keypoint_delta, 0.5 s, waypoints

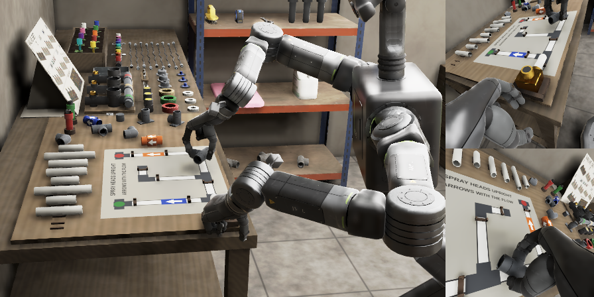R -47 649 1528, 0 100 0, -89 0 46, 36, tips 15 19 124, 23 68 125, 7 73 126, -10 43 56, -22 42 51. L 36 684 1172, 20 94 28, 81 0 -59, 42, tips 15 -18 124, 23 -75 125, 6 -75 125, -10 -40 66, -21 -39 60. Base. Camera 1571, 1 38 92, 100 -2 0

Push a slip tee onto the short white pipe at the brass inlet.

R517501404492499520506499475t499509499i501500500m499491498r500500500l500500500 L500500500504500498496500503t500500500i500499500m500500500r500500500l501501500 B500500500
